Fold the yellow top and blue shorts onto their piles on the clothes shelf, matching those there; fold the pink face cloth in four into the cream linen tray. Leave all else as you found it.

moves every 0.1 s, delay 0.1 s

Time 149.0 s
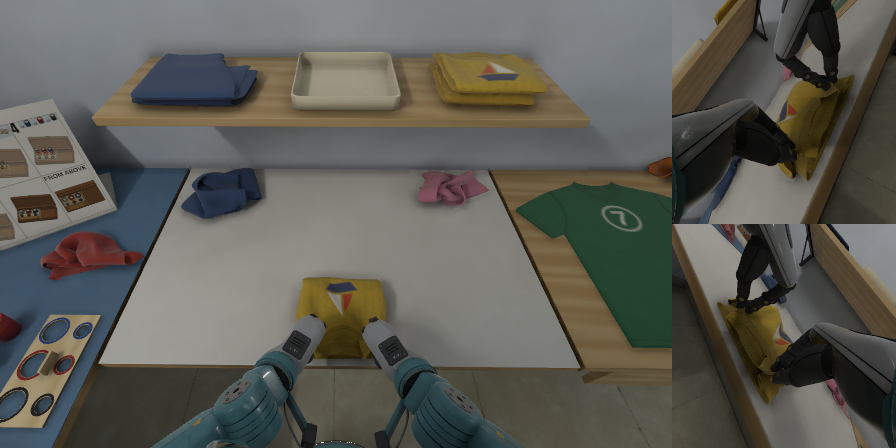C550 R519653304500593538453467582000t512540626i523549625m502553627e588609221 L488653306500593537453532418000t513463626i519450625m504451625e416611227 E500550

R500500498t504521493i497491496m502492496 L500500498t504478492i501513495m501504498
R500500496t504508497i498501499m502500498 L500500496t503490496i502500499m500495499
R500500494t503493499i499516502m501510499 L500500494t502504498i502488500m500487500
R500500493t503487499i500517501m501513499 L500500493t501509498i500484500m500484500
R500500493t502485499i500515499m500511499 L500500493t501512500i500486499m500486501
R500499494t500492500i500505499m500505500 L500499493t500508500i500491499m500493500
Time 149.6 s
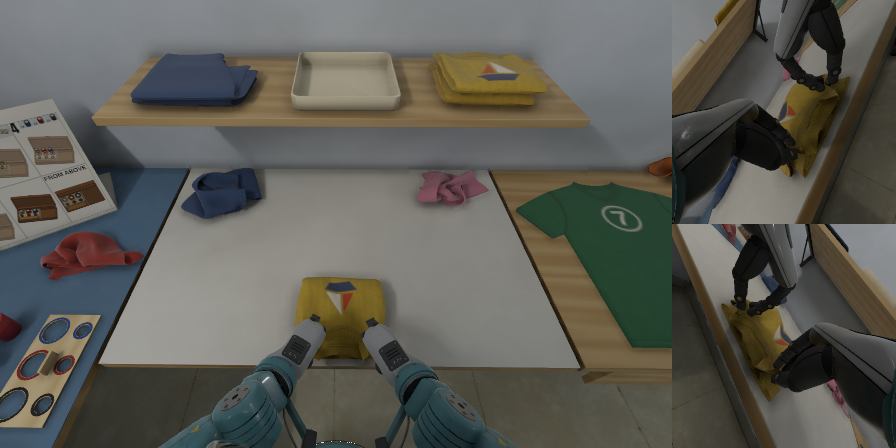C550 R519653302500593538453467582006t514538625i521558626m504559626e588608219 L488653304500593537453532418004t515463624i521445626m504443625e415611225 E500550

R500499494m500501500 L500499493t500503500i500497500m500498500e497499497
R500499494 L500499493e497499497
R500499493 L500499493e499499496
R500499493 L500499493e499499495
R500500493 L500499493
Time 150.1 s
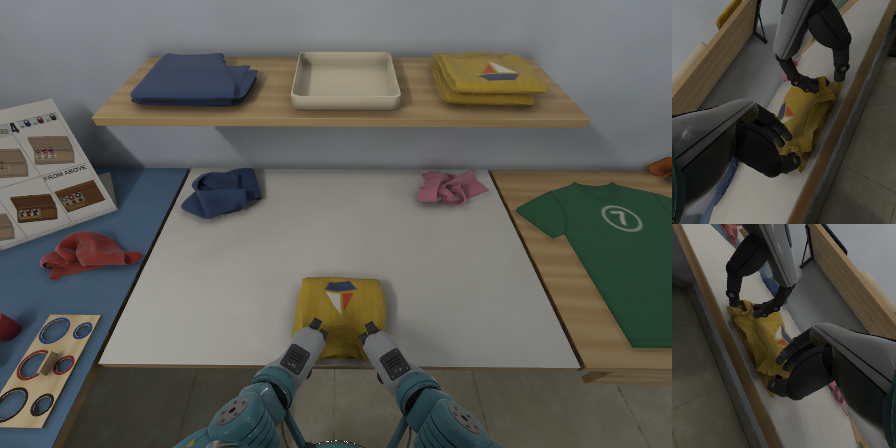C550 R519652298500593538453467582025t515527625i521567626m504567626e589608216 L488652300500593537453533418025t515473624i521434625m504433625e414610223 E500550

R500499494 L500499493
R500499494 L500498494
R500499495 L500498495
R500499497
hold
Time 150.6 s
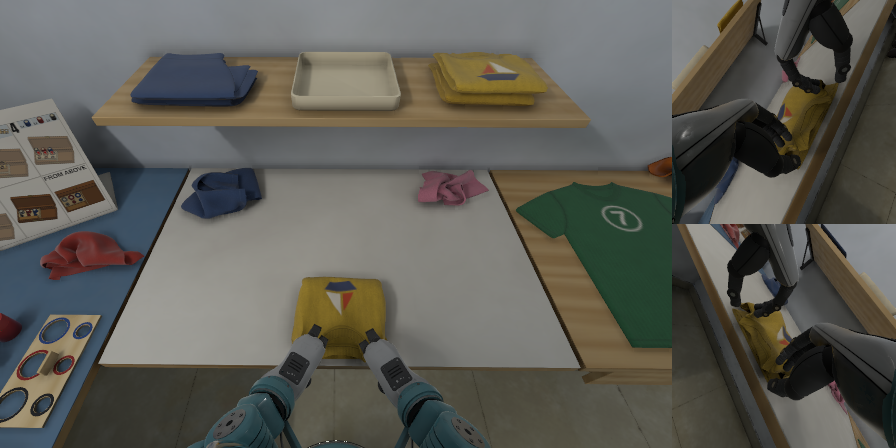C550 R519652295500593538453467582025t515527625i521567626m504567626e589607214 L488651297500593537453533418025t515473624i521434625m504433625e414610221 E500550

hold
hold
R502495501498499499500t500495500i500505500m500505500 L500498499t500502500i500497500m500497500
R503489501496498499500t500490500i500510500m500510500 L499495499499501500500
R505483502495496499500t500485500i500515500m500515500e517496519 L498493500497501501500
R506480502493495499500t500483500i500517500m500516500 L497491500497501501500
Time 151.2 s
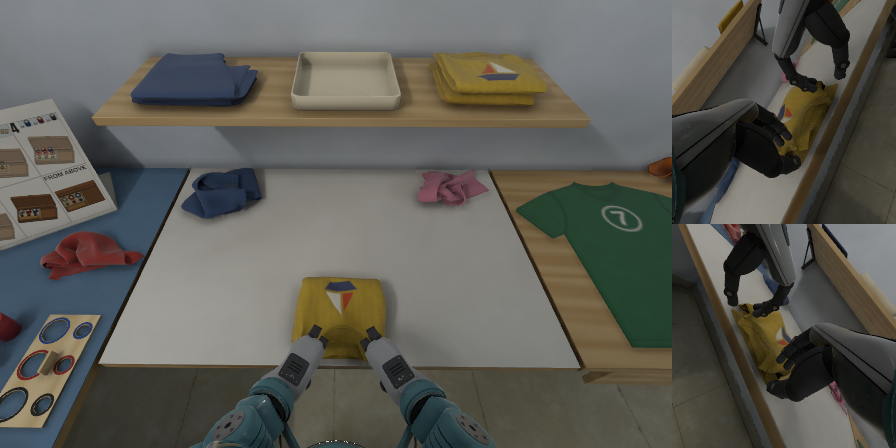C550 R520649295500594535452469582034t515523625i521572626m504572626e591607215 L488650296500593536453532418028t515475624i521432625m504431625e413609221 E500550

R506478502491494498500t500482500i500517500m500517500 L497489500497501500500
R506478502491493497500t500482500i500517500m500517500 L496487500496502500500
R505481503492490497500t500482498i500516499m500518499 L494486500495502501500
R504485504493487498500t500487498i500511498m500513499 L493485500494502501500
R504487506494484498500i500506498 L493485501494502501500
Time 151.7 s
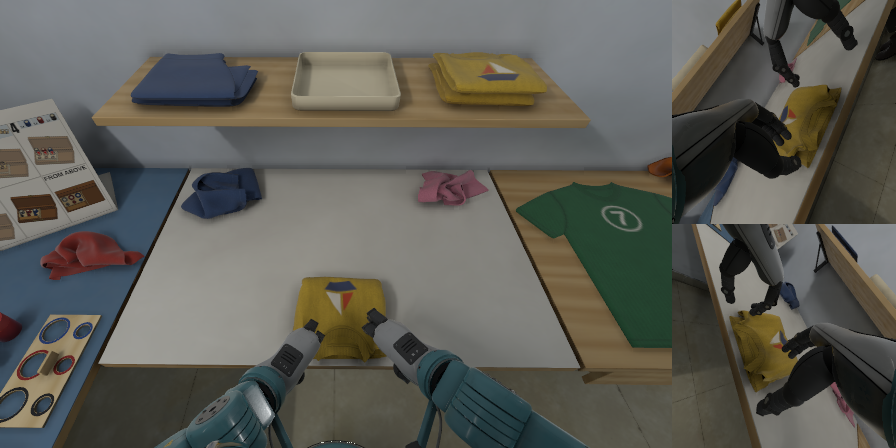C550 R523639296500598522441482579090t515495625i521600626m504599626e600604229 L486645296500596530450526417030t515475624i521431625m504430625e410608225 E500550

R504488508495482498500 L492486501494503501500
R503489510495481498500 L491488501495503501500
R502490512495481499500 L490490501496502500500
R502491513495481499500 L489491501496501500500
R502492514495481498500 L488492502497501500500
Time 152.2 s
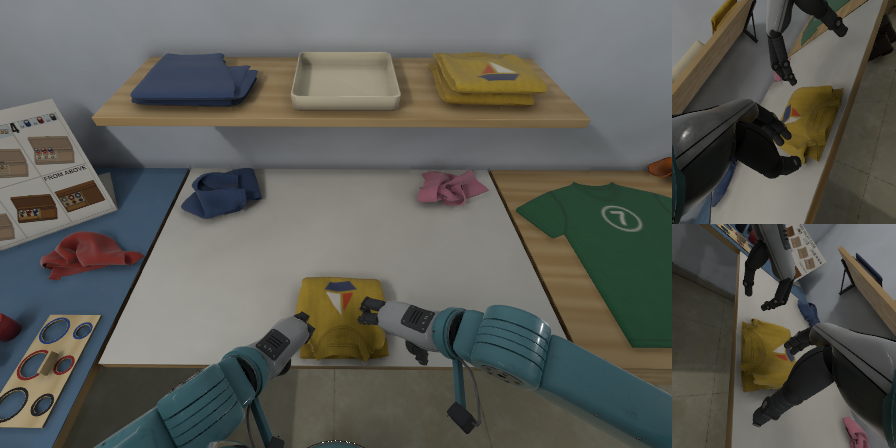C550 R524633300499599513418491557096t515487623i521606624m504606625e609595247 L481638296500598520446517418030t515475624i521431625m504430625e405606230 E500550

R502493514495481498500 L488491503497502500500
R501494514495481499500 L487492503497502501500
R501495513495481499500 L487492503498502500500
R500496512495481499500 L486492504498502500500
R500498511496481499500 L485493504497502500500
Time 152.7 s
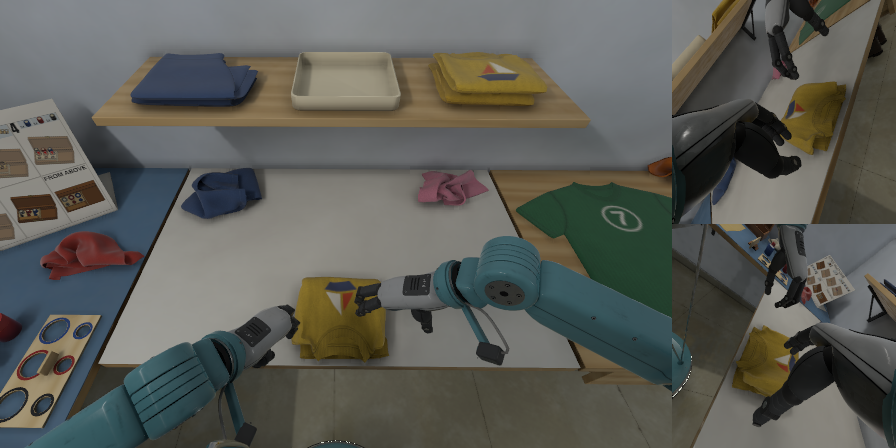C550 R525630306499600504403498526096t515487623i521606624m504606625e610587263 L475633297500599516443513419030t515475624i521431625m504430625e398602234 E500550

R498500510498481499500 L484493505497501500500
R497500510499481499500 L484494506497501500500
R495501509499481499500 L484494507497502500500
R492502509500481500500 L483494507
R489502509500481500500 L481495507498501501500
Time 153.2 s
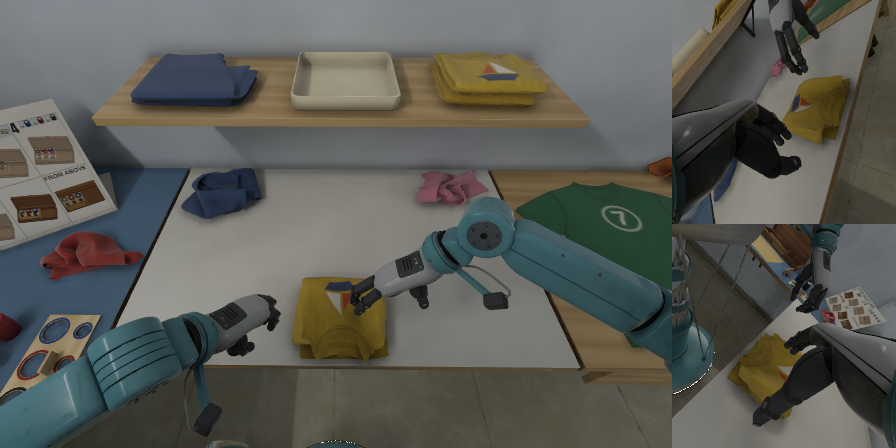C550 R524629311500600500400500495096t515487623i521606624m504606625e604585274 L468630299500599511441509420030t515475624i521431625m504430625e390596238 E500550

R487503508500480500500 L481495507497502501500
R485504508500480500500 L480496508497502500500
R483505508500481500500 L480496509497502500500
R481506508500481500500 L480496509
R481506507501482500500 L480497509498501500500
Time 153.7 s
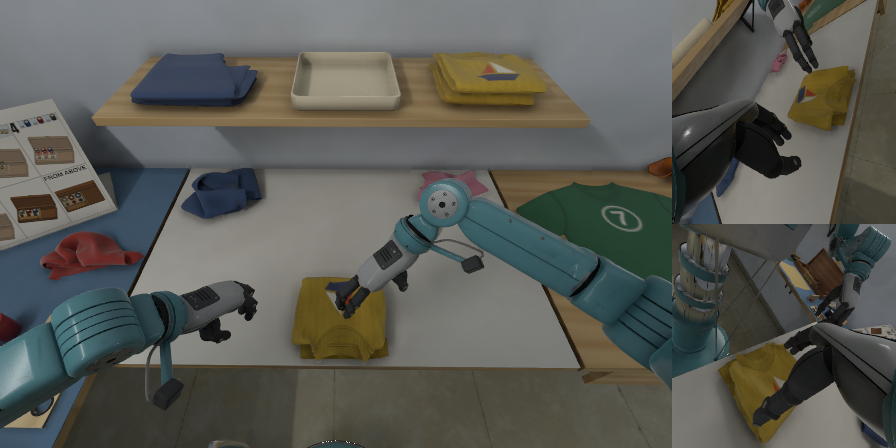C550 R517631316500600500410500457096t515487623i521606624m504606625e591585284 L457627303500600506438505421030t515475624i521431625m504430625e381586241 E500550

R482506506501484499500 L481498509497501500500
R484506506500486499500 L483499508
R485506505500487500500 L485499507498501500500
R486506504500489500500 L486499506
R488505503500491500500 L488500506499501500500
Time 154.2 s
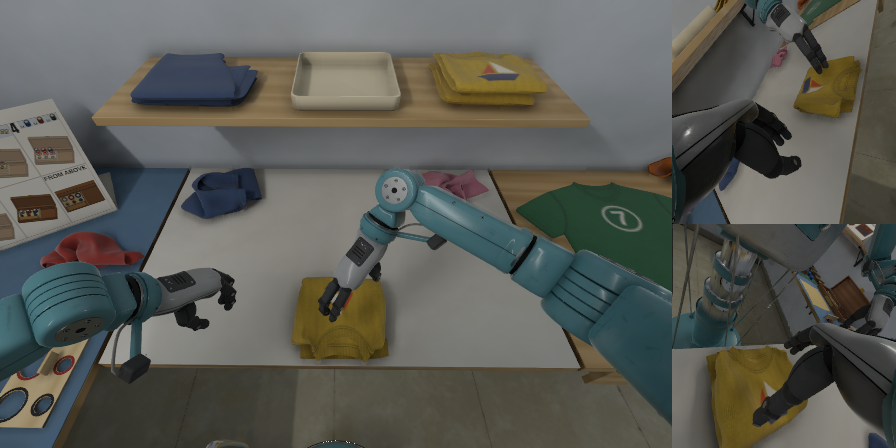C550 R508634319500600500426500433096t515487623i521606624m504606625e575583291 L447626307500600502437502422030t515475624i521431625m504430625e376578242 E500550

R490505503501492500500 L491500504499501500500
R493503502501494500500 L493500504
R496501501500497500500 L496500502
hold
hold
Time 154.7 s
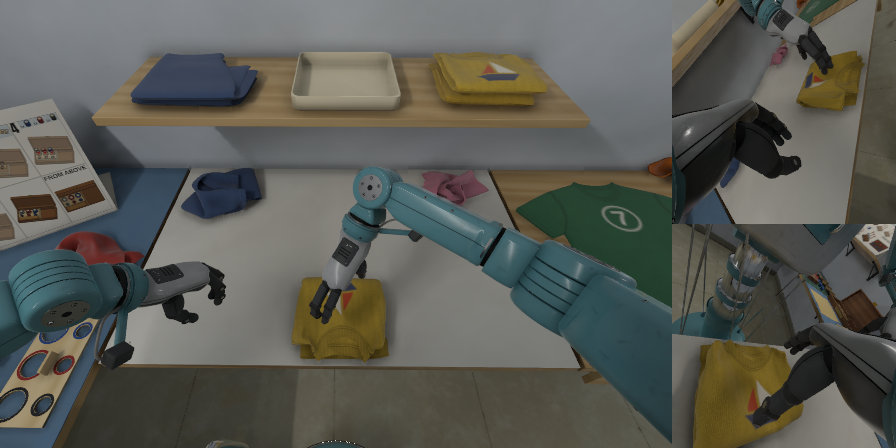C550 R503636321500600500435500424096t515487623i521606624m504606625e567582294 L443626309500600501436501423030t515475624i521431625m504430625e374574242 E500550

hold
R500503500
R500506500
R499509500
R499511501500501500500
R500513501
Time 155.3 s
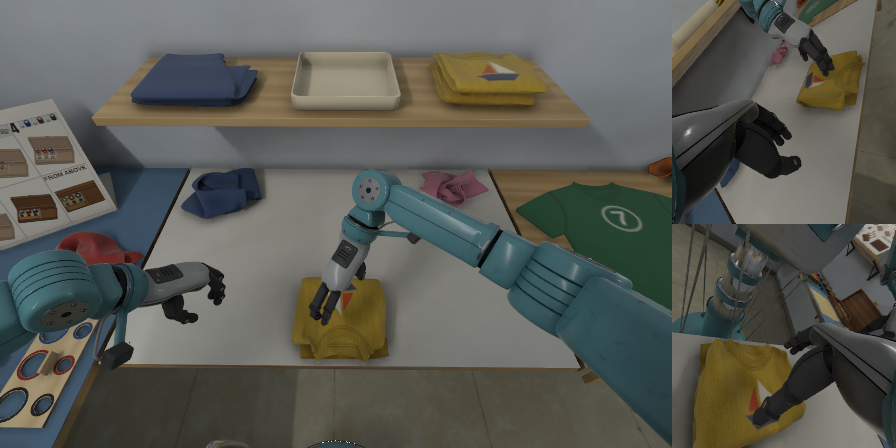C550 R503638321500600500435500424096t515487623i521606624m504606625e566582294 L443626309500600501436501423030t515475624i521431625m504430625e374574242 E500550

R500515500501501500500
R499515500501501500500
R499515500
R500515500500501500500
R500515501
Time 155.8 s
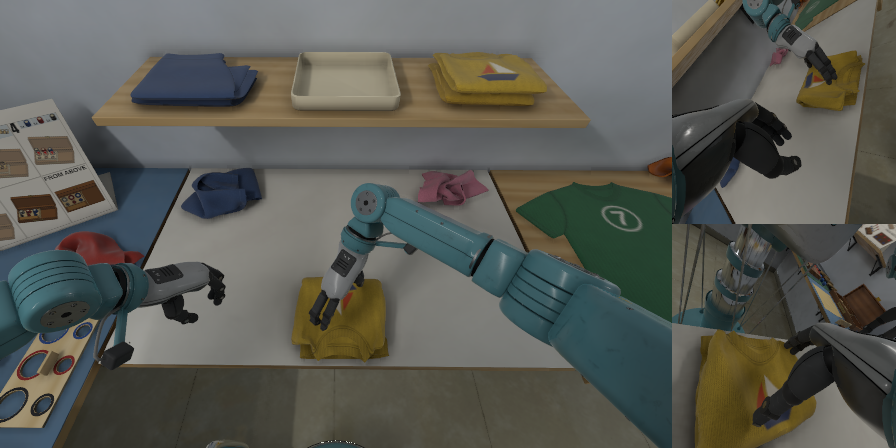C550 R503646321500600500434500425096t515487623i521606624m504606625e564584292 L443626309500600501436501423030t515475624i521431625m504430625e374574242 E500550

R500515501500501500500
R500515500
R500514499
R500512500
R500509500t501500500
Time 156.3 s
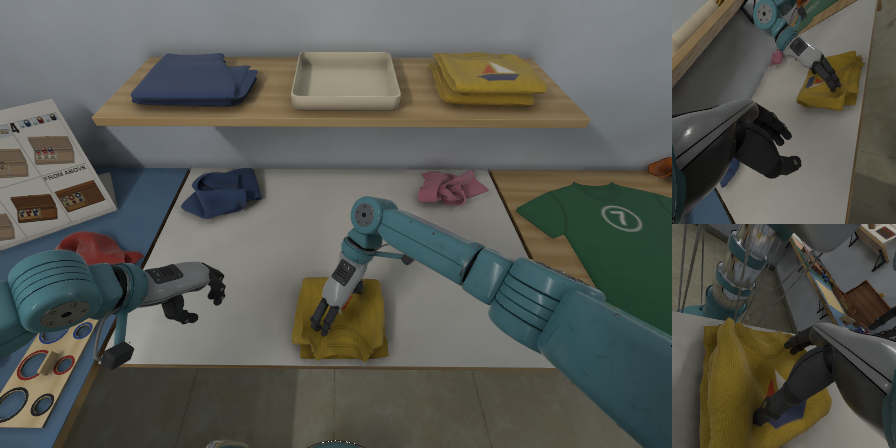C550 R503654321500600500433500426096t515487623i521606624m504606625e560586291 L443626309500600501436501423030t515475624i521431625m504430625e374574242 E500550

R500507500
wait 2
Rt500501500
Rt500502501
hold
Rm500501501
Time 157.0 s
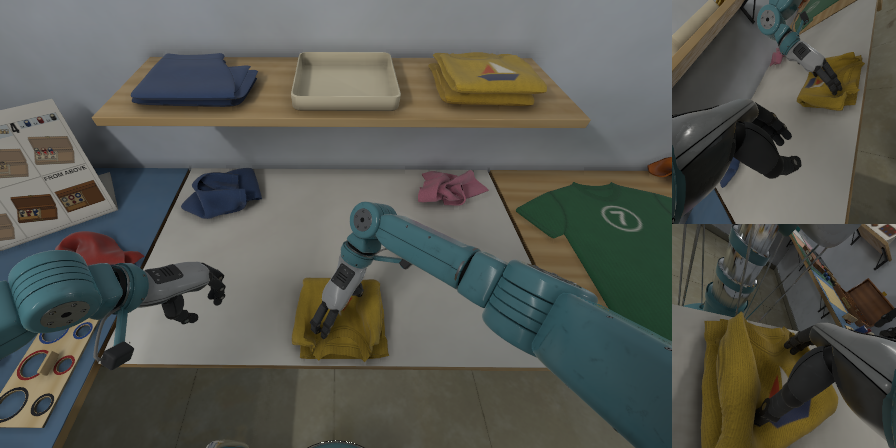C550 R503657321500600500433500426096t515487623i521606624m504606625e559587291 L443626309500600501436501423030t515475624i521431625m504430625e374574242 E500550

Ri500499500
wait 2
Ri500499501
Rt501501500i500500501m500500499
hold
Ri500501500
hold
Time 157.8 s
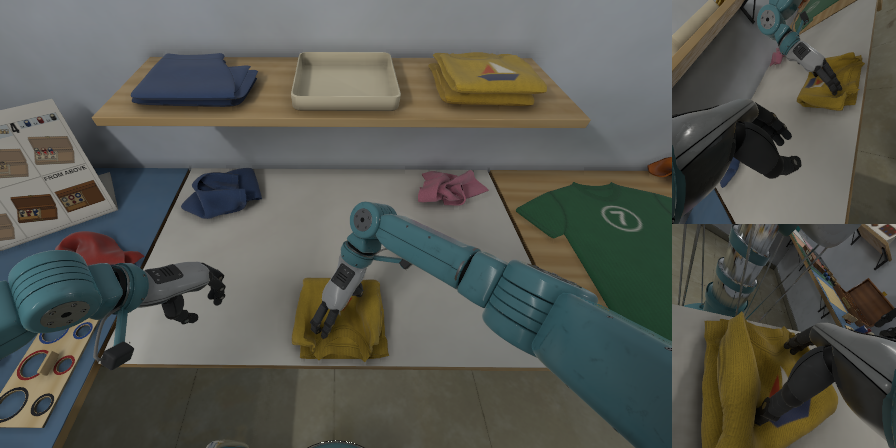C550 R503656321500600500433501426096t515488623i521605624m504606625e559587291 L443626309500600501436501423030t515475624i521431625m504430625e374574242 E500550

Rt501502500
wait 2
Rt500502500
Rt501502501
Rt501503501
R500501500t501505501
R501501502500502500500t501504501m500499501
R502501503500504500500t501502500
R503501505500507500500
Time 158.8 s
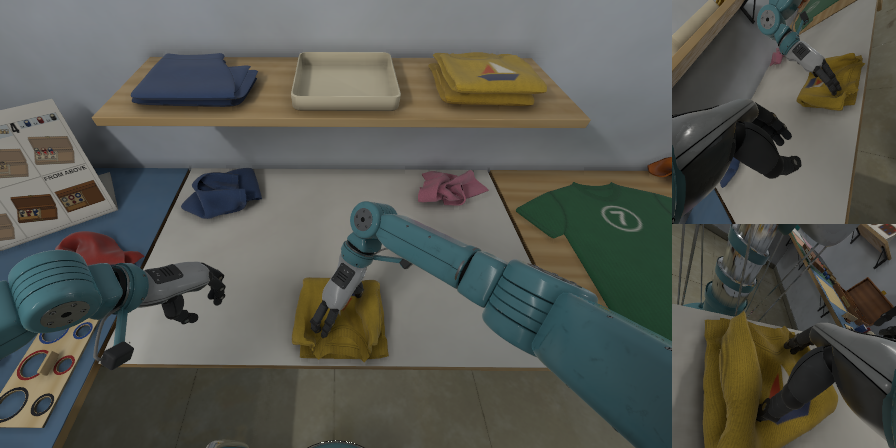C550 R503657322500600501432501427096t516492623i521605624m504607625e559587291 L443626309500600501436501423030t515475624i521431625m504430625e374574242 E500550

R503501507499509500500i499502499
R504502509499511500500t501501500
R505502510500513500500t501501501i500501500
R506502510500514501500
R507502509500514501500
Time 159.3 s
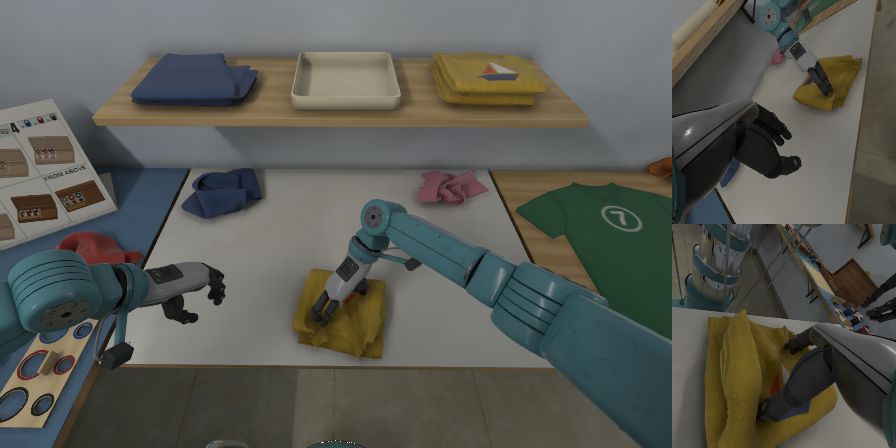C550 R505657326500600500420501441096t516493623i521606624m504607626e562587290 L443626309500600501436501423030t515475624i521431625m504430625e374574242 E500550

R507501508500514500500t500500499e514501498
R507502507500514500500e515501497
R507502507499514501500e514503496
R507502506499514501500t500499500m500499500 L500500500
R507501506500514500500
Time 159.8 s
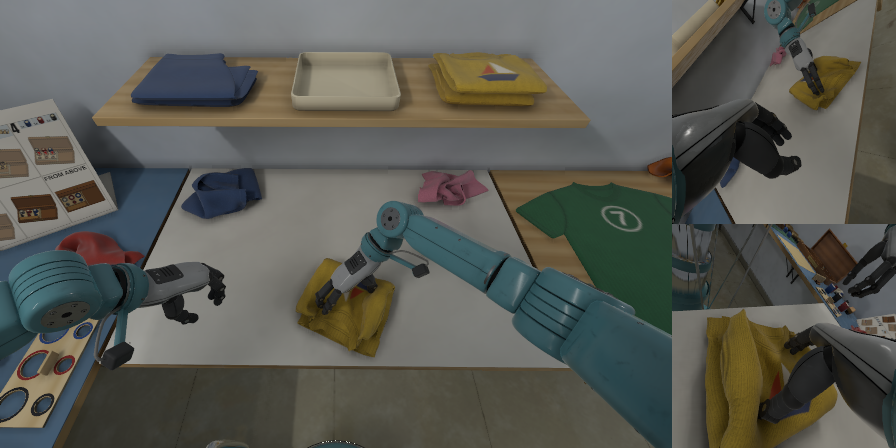C550 R507657329500600500409500460096t516493623i521606624m504607626e569588289 L443627309500600501436501423030t515475624i521431625m504430625e374574242 E500550

R508501505500514500500
R508502505500514500500t501500500m500499499
R508502504500513500500
R507502503500512500500m500499500
R506501502500510501500
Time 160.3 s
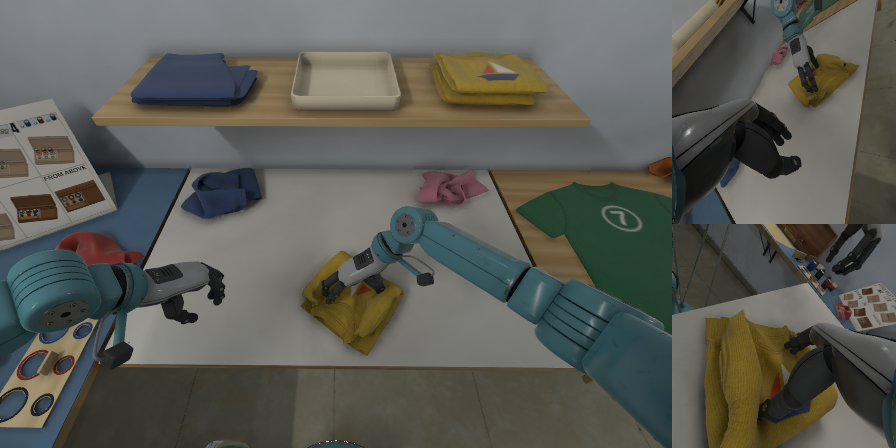C550 R511657332500600500401500485096t515492623i521606624m504606625e575590285 L443626309500600501436501423030t515475624i521431625m504430625e374574242 E500550

R506501502500508501500t502500500i500499500
R504502501500506500500
R503502500
hold
hold
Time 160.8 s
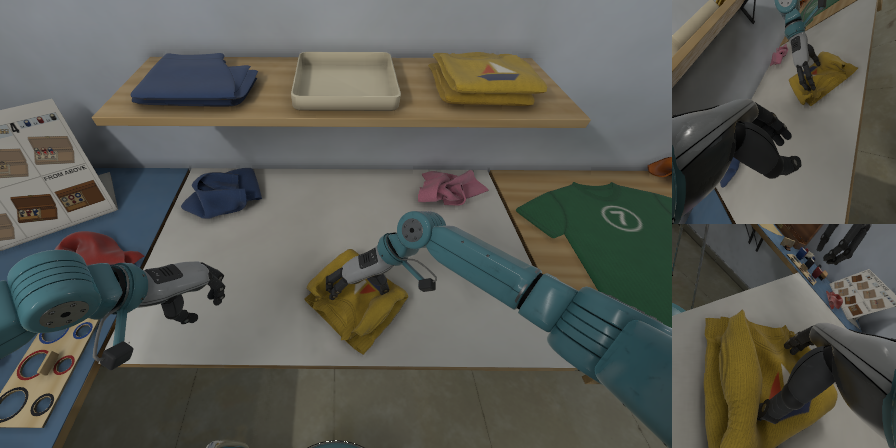C550 R513657333500600500400500495096t516492623i521605624m504606625e579591283 L443626309500600501436501423030t515475624i521431625m504430625e374574242 E500550

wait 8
Rm500500501
Rt501500500
hold
hold
hold
hold
hold
hold
Rm499500499
hold
hold
hold
Rt500500501
hold
hold
Rm501500501
hold
Rt500500499
Rm500499500
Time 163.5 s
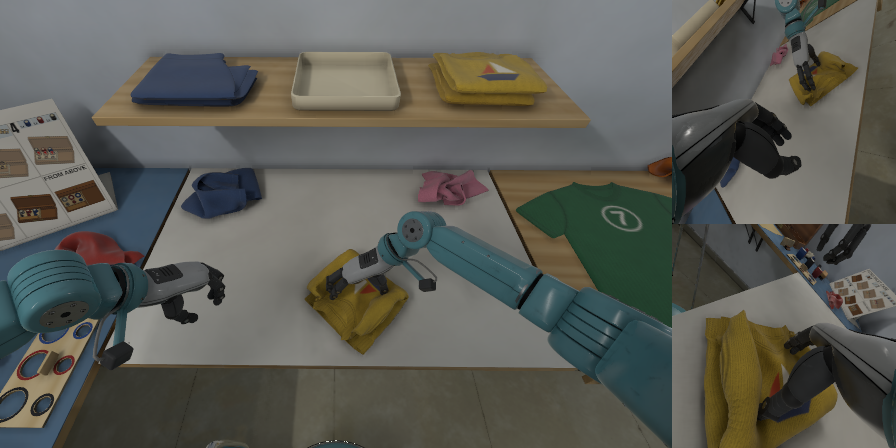C550 R513657333500600500400500495096t516492623i521606624m504607626e579591283 L443626309500600501436501423030t515475624i521431625m504430625e374574242 E500550

hold
Rt501501501
hold
hold
hold
Rt500500499
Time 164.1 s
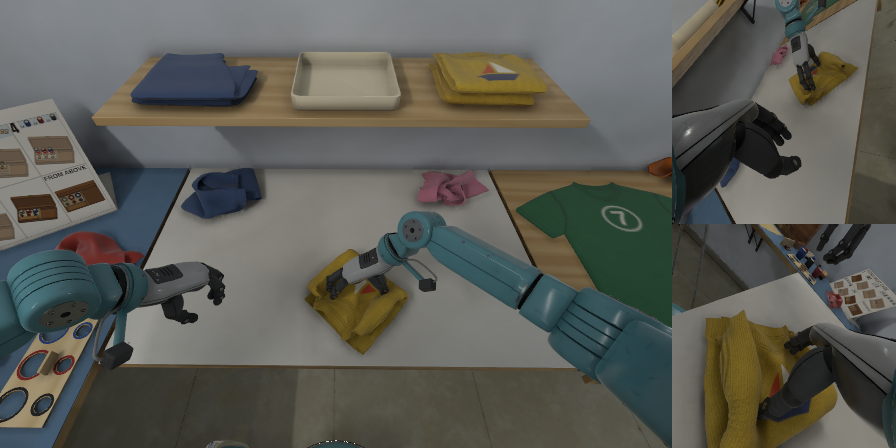C550 R513657333500600500400500495096t516493624i521606624m504606625e579591283 L443626309500600501436501423030t515475624i521431625m504430625e374574242 E500550

hold
hold
Rt501501501
Rt501501501
Rm499500500
hold
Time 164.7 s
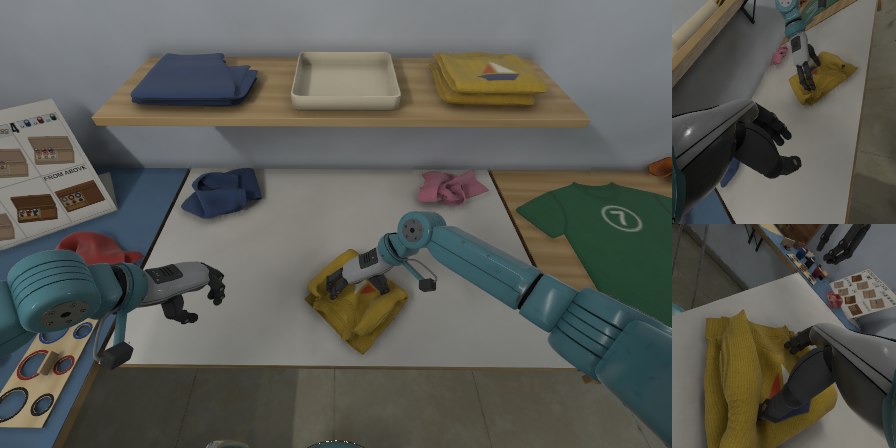C550 R513657333500600500400500495096t516492623i521606624m504606625e579591283 L443626309500600501436501423030t515475624i521431625m504430625e374574242 E500550

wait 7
Rm500499500
hold
Rt500500499
Rm501500500
R501501500499502501500
R502501501499504501500
R503501501500507500500
